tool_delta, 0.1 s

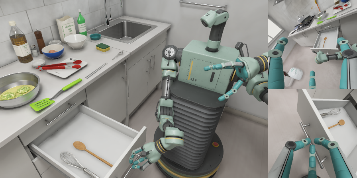R 2 819 505, -73 67 -9, -13 -1 99, 12, tips 0 -14 147, 12 7 147, -12 7 146. L 310 395 599, -94 32 -8, -6 8 100, 142, tips 0 82 147, 71 -41 147, -71 -41 147. Camera 905, 0 60 80, 100 0 0

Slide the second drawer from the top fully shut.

R502501501500500500501t500500500i501501500m499500500 L500500500500500500500
